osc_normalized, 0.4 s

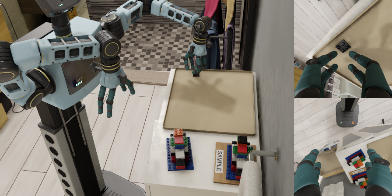R 338 -84 285, 0 0 -100, 0 100 0, 112, tips 19 -66 131, 19 66 131, -19 66 131, -19 -66 131. L 328 480 48, -8 -25 -96, 95 -30 0, 25, tips 19 21 131, 19 -21 131, -19 -21 131, -19 21 131. Base. Camera 984 -759 1062, -47 61 -64, 83 55 -8

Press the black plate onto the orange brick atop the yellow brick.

[0.000, 0.000, 0.000, 0.000, 0.000, 0.000, -1.00, 0.000, 0.000, 0.000, 0.000, 0.000, 0.000, 0.000, 0.000, 0.000, 0.000, 0.000, 0.000, 0.001, 0.000, -0.071, 0.000, 0.000, 0.000, 0.79, 0.000, -0.041, -0.006, 0.000, 0.049, -0.007, 0.000, 0.044, -0.006, 0.000, -0.041, -0.006, 0.000, 0.000, 0.000]
